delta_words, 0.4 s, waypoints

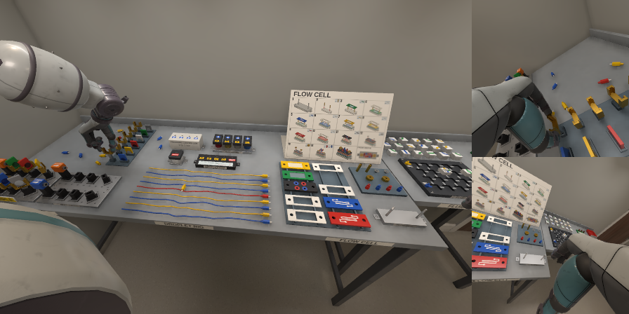R 480 338 184, 0 100 0, 59 0 81, 119, tips 21 -14 152, 30 130 154, 6 130 155. L -554 481 629, -1 100 0, 100 1 -3, 19, tips 22 -30 153, 23 -86 154, 9 -54 89. Base. Head 36 40. Camera 561, 0 64 76, 100 0 0

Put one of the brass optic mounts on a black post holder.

R near 1t500500500 L right 17 up 37 near 51 cw 19 close 15t501491498i501508498m500500495 B500500500 E498500
